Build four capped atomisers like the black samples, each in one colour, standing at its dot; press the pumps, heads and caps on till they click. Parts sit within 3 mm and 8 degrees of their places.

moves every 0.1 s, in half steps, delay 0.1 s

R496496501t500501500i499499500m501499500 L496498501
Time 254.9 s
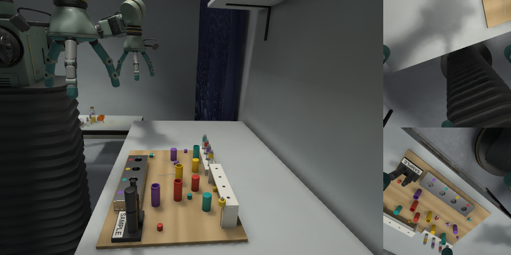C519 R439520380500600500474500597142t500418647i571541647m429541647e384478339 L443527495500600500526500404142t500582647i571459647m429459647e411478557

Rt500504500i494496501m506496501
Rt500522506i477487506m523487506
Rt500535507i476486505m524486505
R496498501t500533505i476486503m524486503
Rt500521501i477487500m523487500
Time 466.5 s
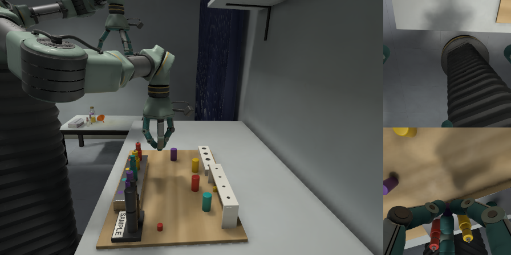C519 R477568411500600500427501431007t500489646i510506646m489506646e440507351 L424508507500600500561500421142t500582647i571459647m429459647e371458552

R443460374
R444462376
R450474393
R462488416
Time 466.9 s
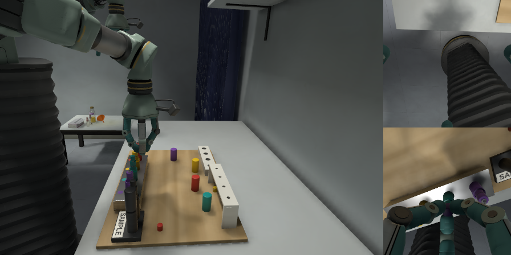C519 R468562392500600500427500431007t500489646i510506646m489506646e430480337 L424508507500600500561500421142t500582647i571459647m429459647e370458552

R474500448
R485504472
hold
hold
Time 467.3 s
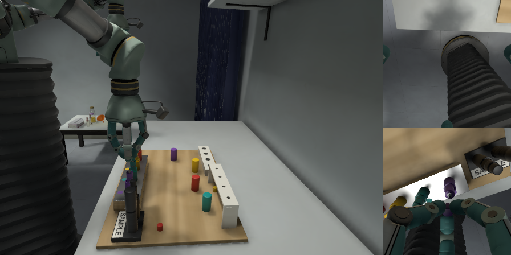C519 R463561381500600500427500431007t500489646i510506646m489506646e425465335 L424508507500600500561500421142t500582647i571459647m429459647e370458552

hold
hold
hold
R496498501
R498504501m514494492
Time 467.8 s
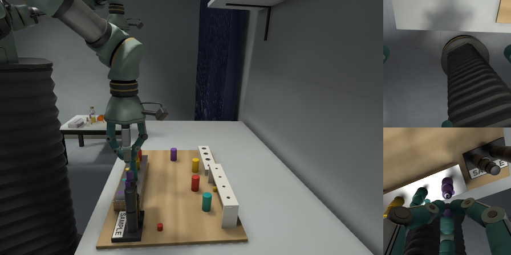C519 R463562381500600500427500431007t500489646i510506646m489506646e425464335 L424508507500600500561500421142t500582647i571459647m429459647e371458552

R498508501
R499512498
R497512499
R498514501
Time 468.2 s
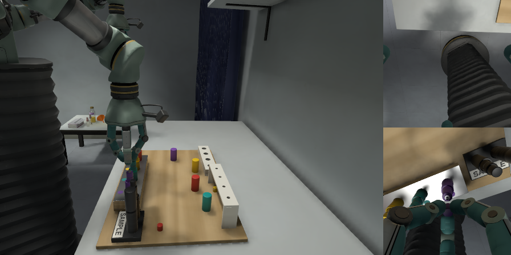C519 R463563381500600500427500431007t500490646i510506646m490507646e425465335 L424508507500600500561500421142t500582647i571459647m429459647e371458552

R498514501
R498512501
R497512499
R497512499
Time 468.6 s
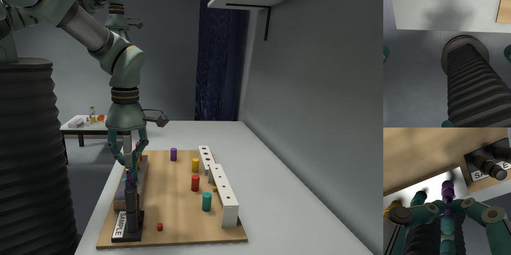C519 R463566381500600500427500431007t500490646i510507646m490507646e426467335 L424508507500600500561500421142t500582647i571459647m429459647e371458552

R497512499
R496512501
R496510501
R496510501
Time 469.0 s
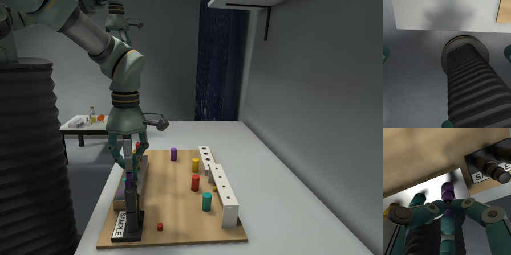C519 R463568381500600500427500431007t500490646i510507646m490507646e427469335 L424508507500600500561500421142t500582647i571459647m429459647e371458552

hold
hold
hold
hold
R496504500t500516491i477487484m521488486
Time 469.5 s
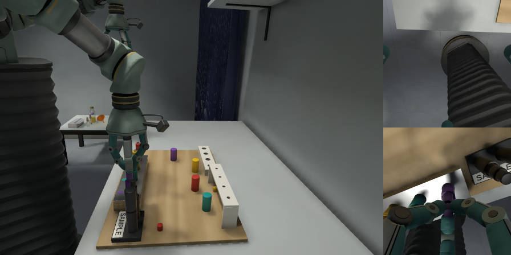C519 R463569381500600500427500431007t500490646i511507646m490507645e427470335 L424508507500600500561500421142t500582647i571459647m429459647e371458552

R496508500t500520487i473484479m525485481
R496512500t500521487
R496516500i473484479
R496516500m525486481
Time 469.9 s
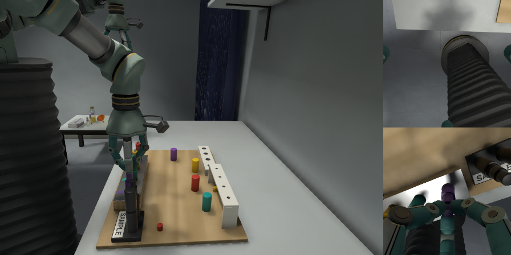C519 R463569381500600500427500431006t500490645i510506645m490506645e427470335 L424508507500600500561500421142t500582647i571459647m429459647e371458552

R496518500
R496520500
Ri474484480m525485481
R496516500
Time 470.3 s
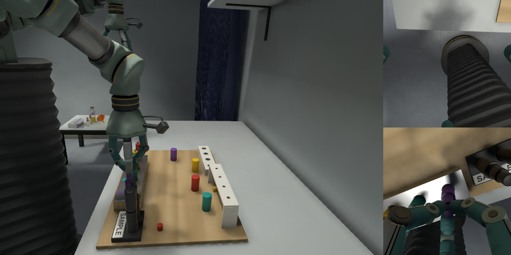C519 R463570381501600500427500431006t500490645i510506645m490506645e427471335 L424508507500600500561500421142t500582647i571459647m429459647e371458552

R496512500
R495506498
R495502498
R495498498
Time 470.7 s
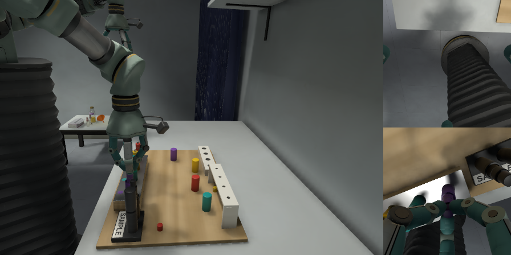C519 R463570381500600500427500431006t500490645i510506645m490506645e427471335 L424508507500600500561500421142t500582647i571459647m429459647e371458552

R496496500
hold
hold
hold
Rt500513493i483490489m516490490
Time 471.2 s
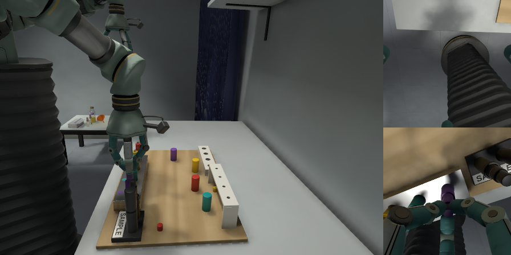C519 R463569381500600500427500431006t500490645i511506645m490506645e427470335 L424508507500600500561500421142t500582647i571459647m429459647e371458552

R496496500t500502499i497498499m503498499
Rt500499500i501501500m499500500
Rt500498500i502501500m498501500
Rt500497499i503502499m498501499
R496496501t500497499m497502499
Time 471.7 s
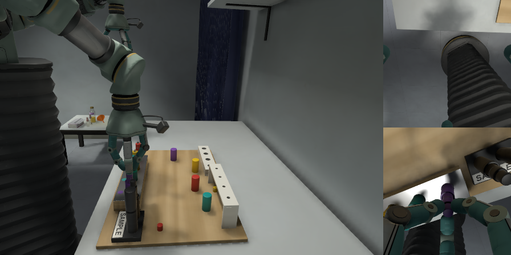C519 R463569381500600500427500431011t500488646i513507646m488507646e427470335 L424508507500600500561500421142t500582647i571459647m429459647e371458552

R496492501t500497500i502501500
R496486501t500497501m498501501
R498474501t500497501i502501501
R499460498500502500500t500497501m498501502
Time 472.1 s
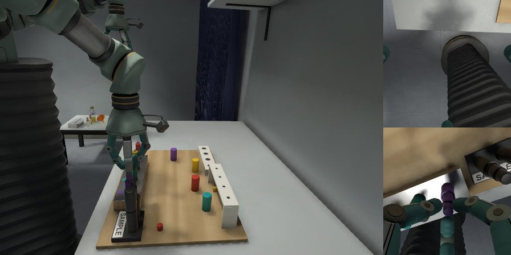C519 R463568381500600500427500431017t500484646i515508646m485509645e427469335 L424508507500600500561500421142t500582647i571459647m429459647e371458552

R511454485499512503500
R525452469498526507500
R540460453498538511500t500499500
R548470445497544514500e504514500
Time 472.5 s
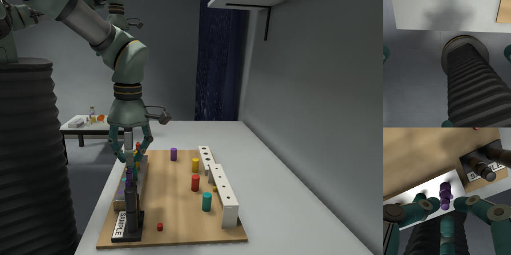C519 R465562378498600500423498437021t500482647i516509646m484509647e426466335 L424508507500600500561500421142t500582647i571459647m429459647e370458552

R553478441495548515500
R554484441495550515500
R554496439493550515500
R554510439492550514500
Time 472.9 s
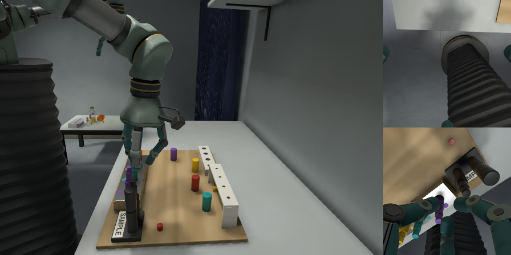C519 R474559369490599499410490458021t500481646i516509646m484509647e426467335 L424508507500600500561500421142t500582647i571459647m429459647e371458552

R551542442490548514500
R547574444490544512500
R534606455491534510500
R522622468494524507500
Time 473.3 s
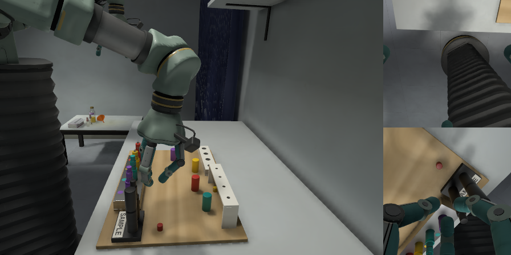C519 R482566360482598498403482482021t500481646i516509646m484509647e431479337 L424508507500600500561500421142t500582647i571459647m429459647e370458552

R510610481495514504500
R502584493
R497550499
hold
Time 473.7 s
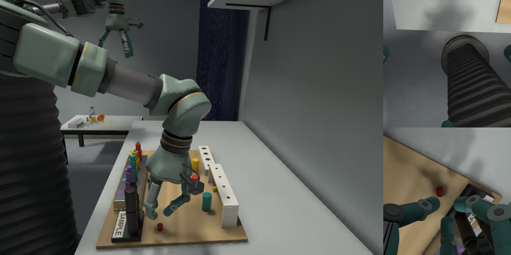C519 R484582357479598498403478491021t500481646i516509646m484509647e433497340 L424508507500600500561500421142t500582647i571459647m429459647e370458552

R496508500499500498500
hold
hold
hold
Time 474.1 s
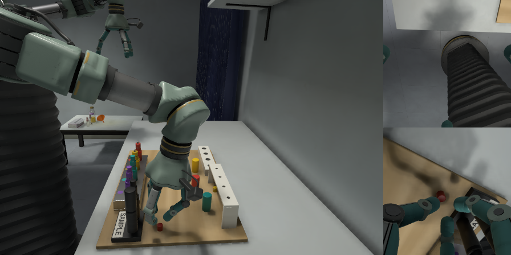C519 R484585357479598498403479491021t500481646i516509646m484509647e433499341 L424508507500600500561500421142t500582647i571459647m429459647e370458552

Rt500509500i494497500m506496500
Rt500524490
Rt500529480i495497500
Rt500528476
Rt500522478
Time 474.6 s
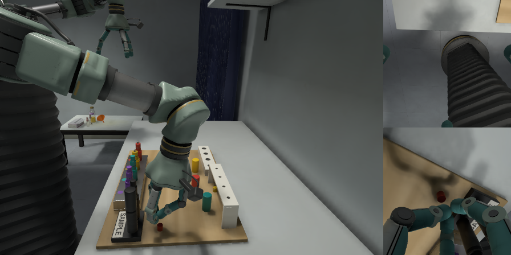C519 R484585357479598498403479491003t500502638i511507647m489506647e433499341 L424508507500600500561500421142t500582647i571459647m429459647e370458552

Rt500514485
hold
Rt500502494
Rt500501495
